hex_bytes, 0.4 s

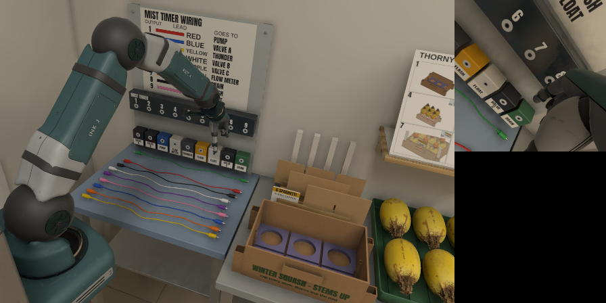R 30 574 1000, 16 98 -6, 34 0 94, 72, tips 15 -12 123, 15 105 124, 6 44 75. Camera 779, 4 52 85, 100 -9 0

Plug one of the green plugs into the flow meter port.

6D0807B237D35B459A3FA800800800800800800800800800
